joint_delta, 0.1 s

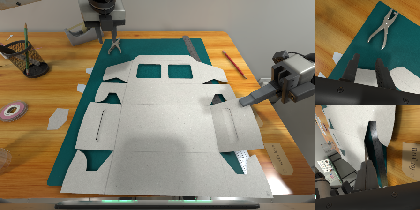R joints 108 84 -118 115 -37 70 6, 317 -225 816, -17 79 -59, 7 -59 -81, 0. L joints 99 28 -93 82 -106 93 74, 568 173 847, 32 24 -92, 38 -92 -11, 34. Torso joints 227. Base. Head 0 54. Camera 113 0 1090, 58 0 -81, 0 -100 0

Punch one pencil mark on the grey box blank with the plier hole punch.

R505513507503493510488501 L478516558396658545351500 B500500500
